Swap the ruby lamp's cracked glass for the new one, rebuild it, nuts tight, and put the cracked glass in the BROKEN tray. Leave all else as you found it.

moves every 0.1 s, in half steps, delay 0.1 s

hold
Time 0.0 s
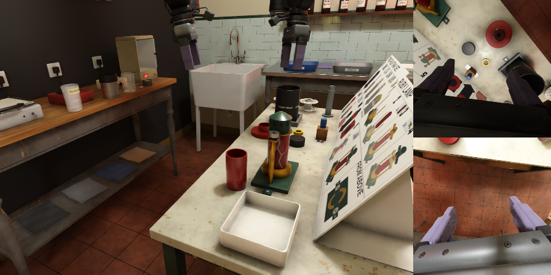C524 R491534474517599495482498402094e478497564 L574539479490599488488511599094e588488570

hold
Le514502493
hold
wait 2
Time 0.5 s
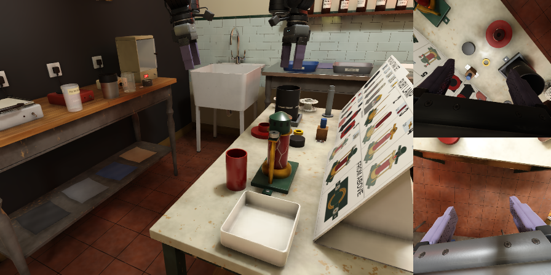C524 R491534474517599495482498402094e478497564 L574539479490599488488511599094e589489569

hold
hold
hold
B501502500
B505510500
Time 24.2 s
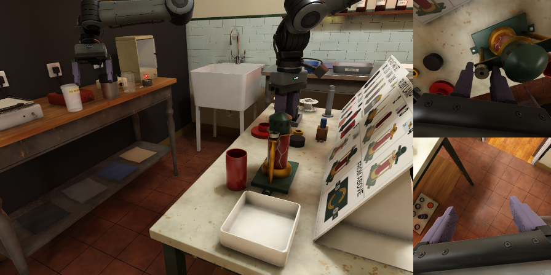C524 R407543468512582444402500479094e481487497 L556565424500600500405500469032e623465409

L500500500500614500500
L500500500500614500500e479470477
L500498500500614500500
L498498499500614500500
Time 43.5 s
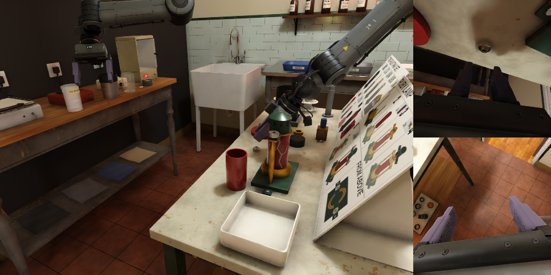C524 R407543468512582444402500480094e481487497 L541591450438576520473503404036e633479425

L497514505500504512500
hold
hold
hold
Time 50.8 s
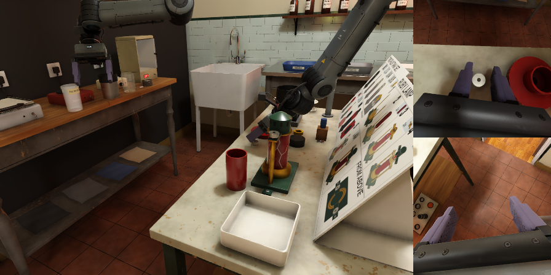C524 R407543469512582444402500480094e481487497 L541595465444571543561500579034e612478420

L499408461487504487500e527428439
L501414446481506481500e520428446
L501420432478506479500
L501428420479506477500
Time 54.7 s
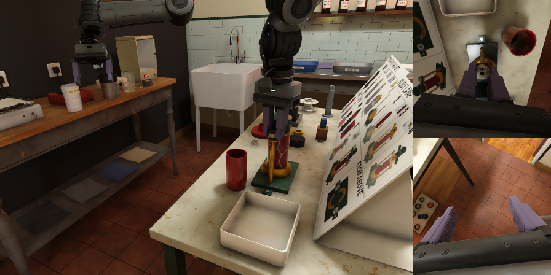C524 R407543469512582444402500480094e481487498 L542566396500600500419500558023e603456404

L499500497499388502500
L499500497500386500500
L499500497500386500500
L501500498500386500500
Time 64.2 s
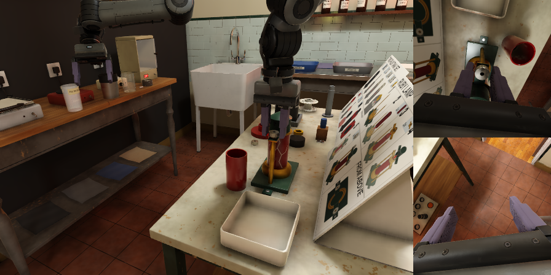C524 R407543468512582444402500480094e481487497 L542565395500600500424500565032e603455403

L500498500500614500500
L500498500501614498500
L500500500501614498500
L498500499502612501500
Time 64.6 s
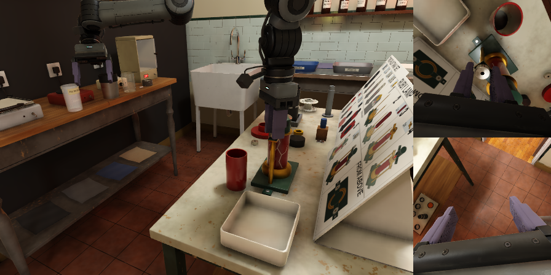C524 R407543468512582444402500479094e481487497 L542565395500600500491500600032e600450401

L500500500502614501500
L500500500500606500489
L499500502500564500500
L500500500500520500500
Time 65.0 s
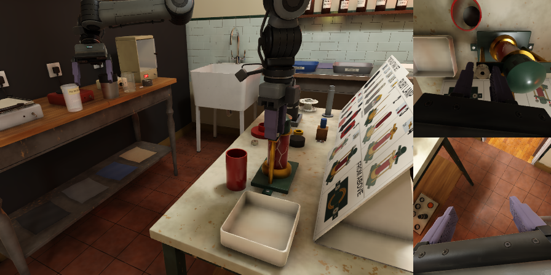C524 R407543468512582444402500479094e481487497 L542565395500600500570500572032e595443400

hold
L500498500500500500500
L500498500500500500495
hold
hold
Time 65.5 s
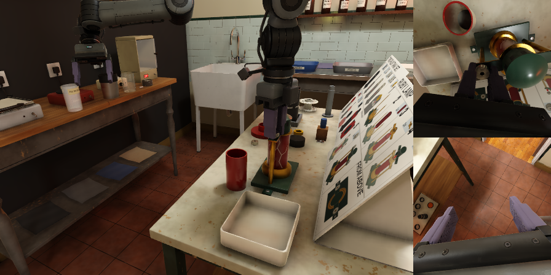C524 R407543468512582444402500480094e481487497 L542565395500600500576500565024e594443400

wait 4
L498496499500450500500
L498496499500402500500
L498496499500388500500
L498496499500386500500
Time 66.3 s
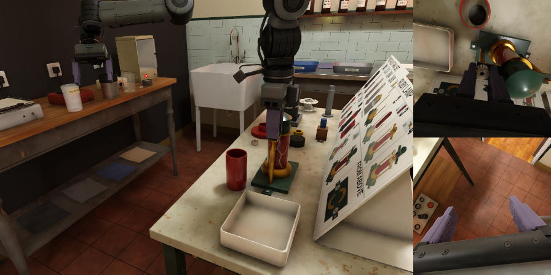C524 R407543469512582444402500479094e481487497 L542565395500600500537500593024e596446400

L498498499500386500500
L498498499499386502500
L498498499499386502500
L498498499500386500500
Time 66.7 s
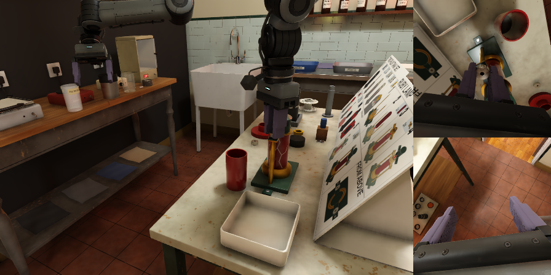C524 R407543469512582444402500480094e481487497 L542565395500600500452500588024e601453403

L498498499500386500500e512522510
L498498499500386500500
L498498499500386500500
L499498497499386502500
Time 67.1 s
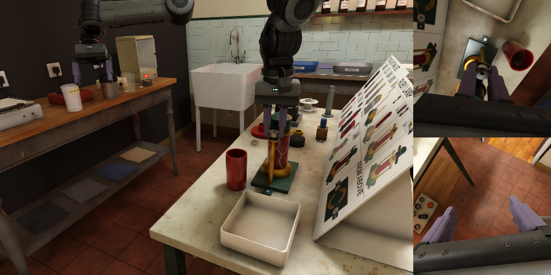C524 R407543469512582444402500479094e481487497 L542565395500600500400500507024e605461406

L499498497499386502500
L499498497500386500500
L498498499500386500500
L498498499500386500500
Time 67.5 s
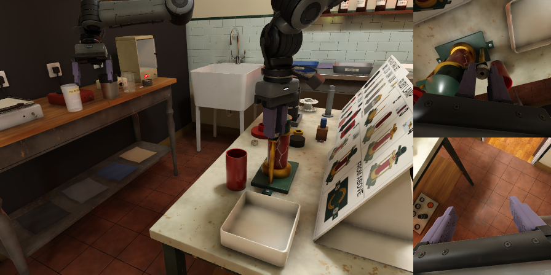C524 R407543469512582444402500480094e481487497 L542565395500600500431500428024e608467410

L500498500500388500500
L501498498500388500500
L501498498500386500500
L500498500500386500500
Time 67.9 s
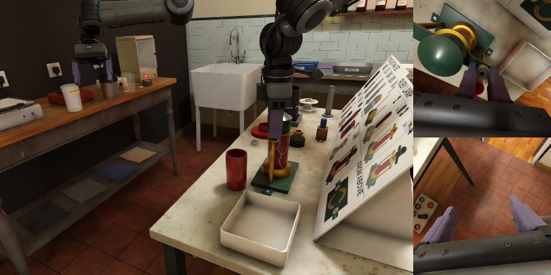C524 R407543469512582444402500480094e481487497 L542565395500600500501500400024e609471414

L498498499500386500500e503520518
L498498499500386500500
L500498500500386500500
L501498498499394502510
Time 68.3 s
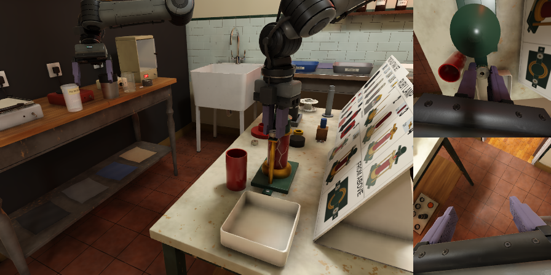C524 R407543469512582444402500479094e481487497 L542565395500600500578500437024e609476419

L501498498499436502508
L501498498500478500500
hold
L499500502500510500500
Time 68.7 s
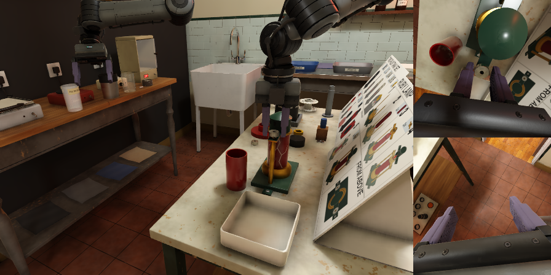C524 R407543468512582444402500480094e481487497 L542565395500600500596500473032e609480422

L499500502500550500500
L500500500500592500500
L501500498500610500500
L500500500500614500500
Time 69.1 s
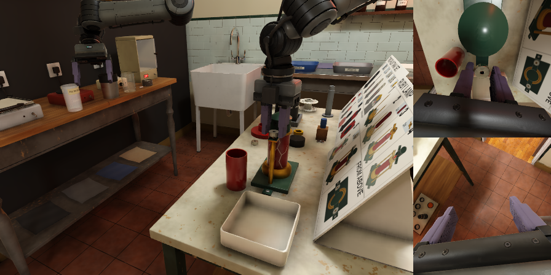C524 R407543468512582444402500479094e481487497 L542565395500600500573500431032e609478420

L499500502500614500500
L500500500501614498500
L500500500500614500500
L500498500500614500500e497468475
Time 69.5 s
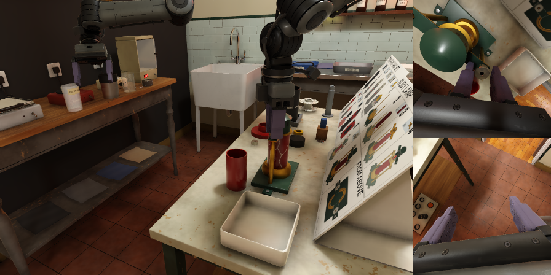C524 R407543468512582444402500479094e481487497 L541565395500600500482500402032e609471413

L502500501500614500500
L498500499500614500500
L500500500500614500500
L500498500500614500500
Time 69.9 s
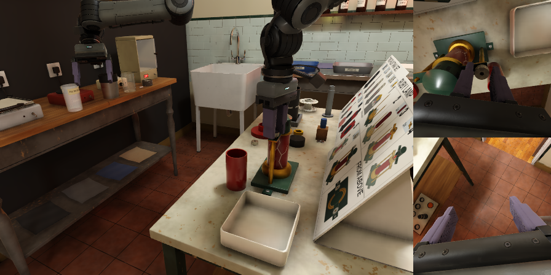C524 R407543468512582444402500480094e481487497 L542565395500600500412500452032e607464409

L500498500500614500500
L499500502500614500500
L500500500500614500500
L500500500500614500500
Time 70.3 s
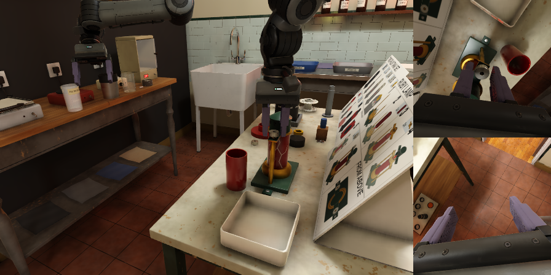C524 R407543468512582444402500479094e481487497 L542565395500600500404500526032e606460406

L500500500500614500500
L500500500500614500500
L500498500500614500500
L500498500500612500500e475464487
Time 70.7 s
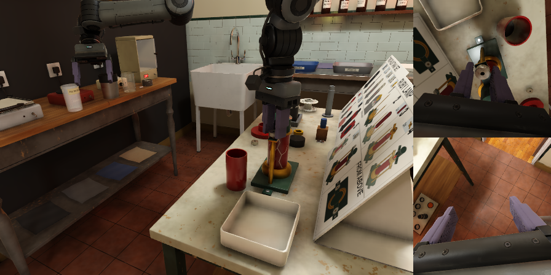C524 R407543468512582444402500479094e481487497 L542565395500600500470500595032e602452402

L500500500500612500500
L498500499500614500500
L499500502500614500500
L500498500500606500489
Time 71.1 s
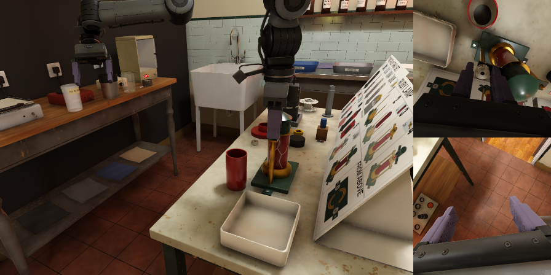C524 R407543468512582444402500480094e481487497 L542565395500600500544500590032e597446400

L501500498500564500500
L500500500500522500500
hold
L498500499500498500495
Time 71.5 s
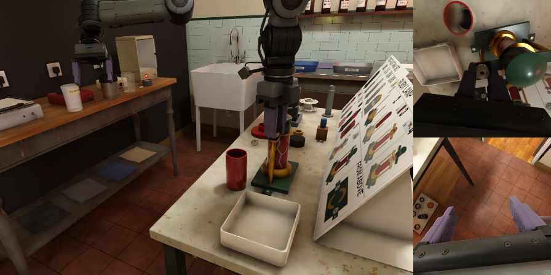C524 R407543468512582444402500479094e481487497 L542565395500600500576500565024e594442399

hold
L500500500500500500500
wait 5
L498502499
hold
hold
L498502499500450500500
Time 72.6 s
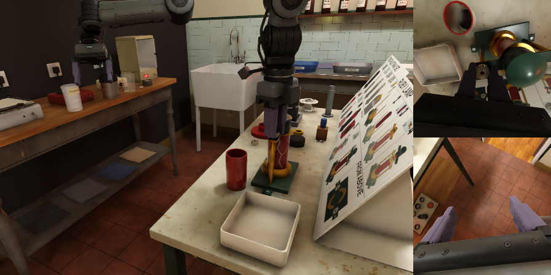C524 R407543468512582444402500480094e481487497 L542565395500600500576500565024e594442400

L498502499500402500500
L498502499500386500500
L498502499500384500500
L498502499499384502500
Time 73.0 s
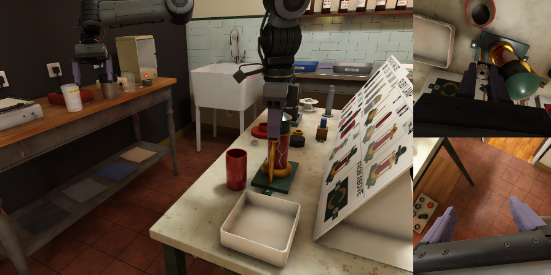C524 R407543468512582444402500479094e481487497 L542565395501600500527500596024e598447401

L498502499499384502500
L498502499500386500500
L498502499500386500500
L498502499499384502500
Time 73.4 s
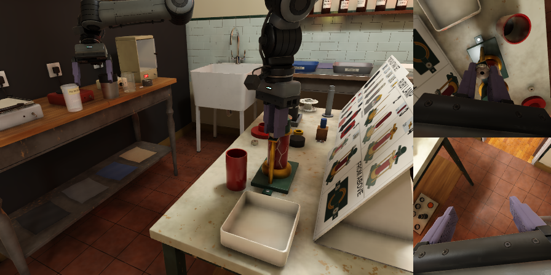C524 R407543469512582444402500480094e481487497 L542565396501600500443500582024e602454403

L499502497499384502500
L499502497500384500500
L499502497500384500500
L499502497500386500500
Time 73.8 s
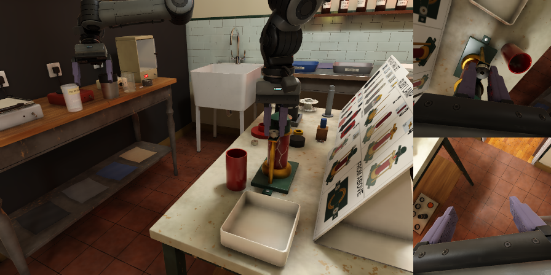C524 R407543469512582444402500480094e481487497 L542565396500600500400500497024e607462407

L499502497500384500500
L499502497500384500500e507522514
L499502497498384499500
L501502498498384499500
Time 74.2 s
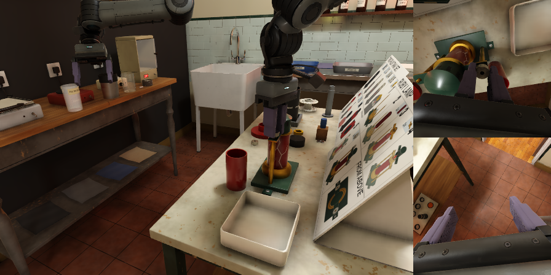C524 R407543468512582444402500479094e481487497 L542565396500600500438500421024e608468411

L501502498500386500500
L501502498500384500500
L501502498500384500500
L501502498500384500500
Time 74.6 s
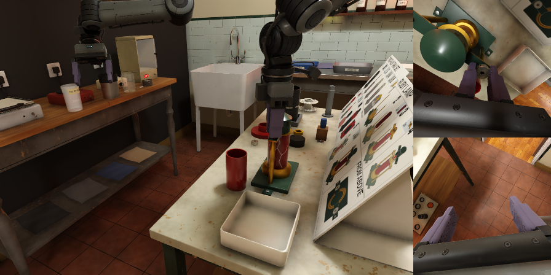C524 R407543469512582444402500480094e481487497 L541565395500600500522500402024e609474416

L501502498500386500500
L500502500500386500500
L500502500500392500510
L500502500500434500508
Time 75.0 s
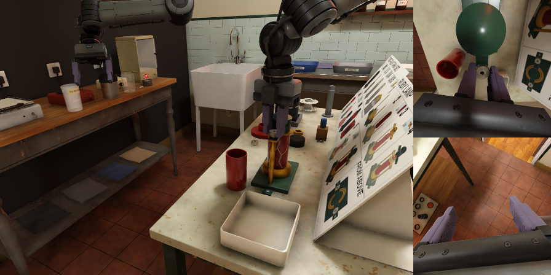C524 R407543468512582444402500480094e481487497 L542565395500600500589500454024e609479422

L500502500500478500500
hold
hold
hold
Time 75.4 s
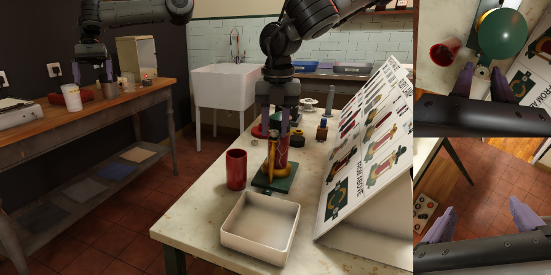C524 R407543468512582444402500480094e481487497 L542565395500600500596500472032e609480423

L500500500500508500500
L500500500500548500500
L500498500499592502500
L498498499499610502500
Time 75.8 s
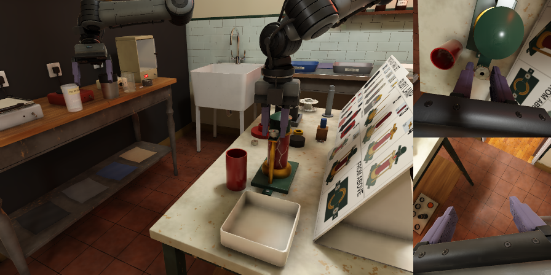C524 R407543468512582444402500479094e481487497 L542565395500600500590500457032e609479422

L501500498500612500500e498470470
L500500500500614500500
L501500498500614500500
L500500500500614500500
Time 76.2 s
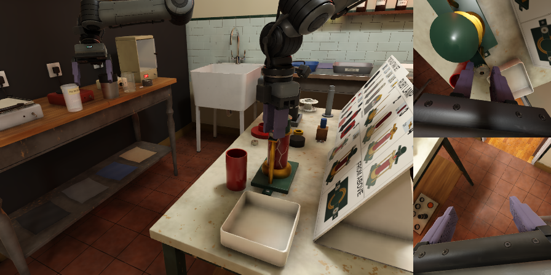C524 R407543468512582444402500480094e481487497 L542565395500600500525500403032e609473416

L500498500500614500500
L500500500500614500500
L500500500500614500500
L500500500500614500500
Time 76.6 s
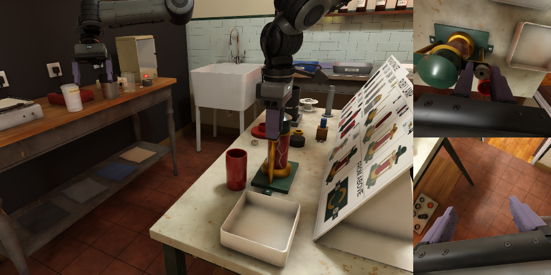C524 R407543468512582444402500479094e481487497 L542565395500600500433500426032e608466410

L500500500500614500500
L500500500500614500500
L500498500500612500500
L500498500500612500500e487466480
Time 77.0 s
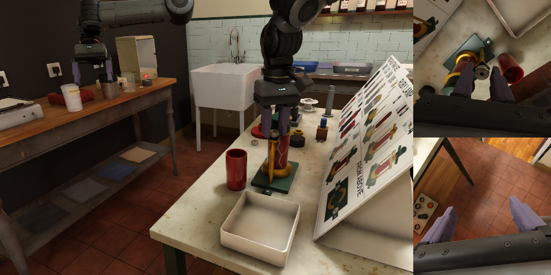C524 R407543468512582444402500479094e481487497 L542565395500600500400500494032e606462407

L499500502500614500500
L500500500500614500500
L500500500500614500500
L500500500500614500500
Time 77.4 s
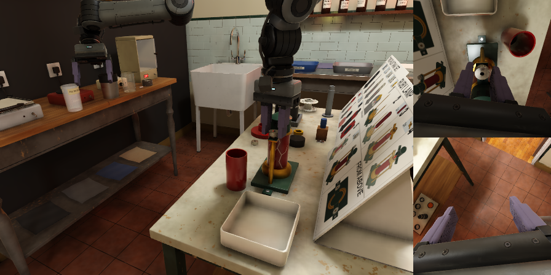C524 R407543468512582444402500479094e481487497 L542565395500600500432500573032e603455403

L499500502502614501500
L500498500502614501500
L501498498500614500500
L500500500500614500500
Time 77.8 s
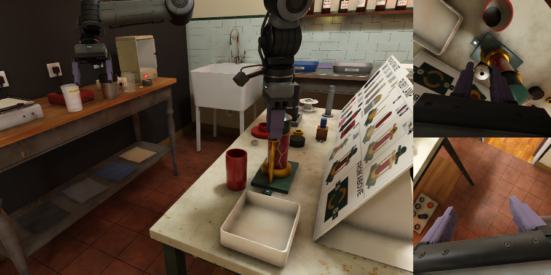C524 R407543468512582444402500480094e481487497 L542565395500600500513500599032e599448401

L499500502500604500486
L500500500500564500500
L500500500500522500500
hold
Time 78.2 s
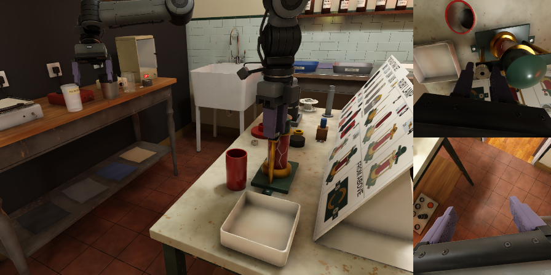C524 R407543468512582444402500479094e481487497 L542565395500600500575500566032e594443400

hold
hold
hold
L501500498500500500490
hold
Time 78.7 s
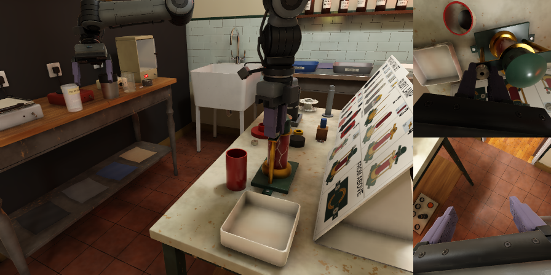C524 R407543468512582444402500480094e481487497 L542565395500600500576500565023e594443400

hold
L498500499500452500500
L498500499500402500500
L498500499500386500500
L498500499500386500500
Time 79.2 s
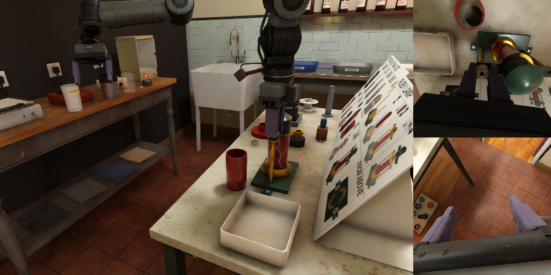C524 R407543468512582444402500479094e481487497 L542565395500600500547500588023e597446400

L498500499500386500500
L498500499500386500500
L498500499500386500500
L498500499500386500500
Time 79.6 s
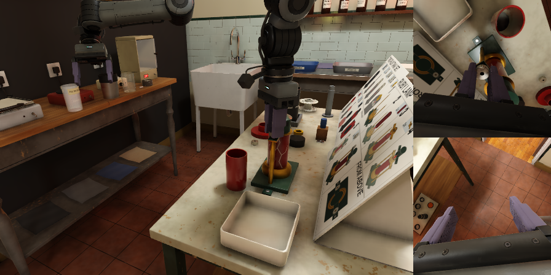C524 R407543469512582444402500479094e481487497 L542565395500600500462500592023e602453402

L498500499500386500500e511524512
L498500499499386502500
L498500499499386502500
L498500499500386500500
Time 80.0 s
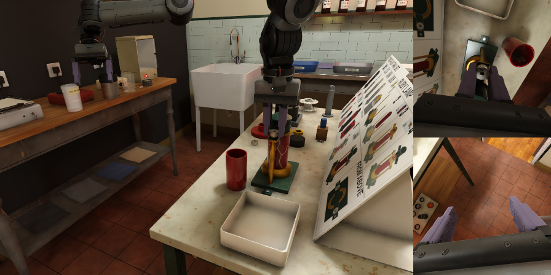C524 R407543469512582444402500480094e481487497 L542565395500600500402500519023e606461406

L498500499500386500500
L498500499500386500500
L498500499500386500500
L498500499500386500500
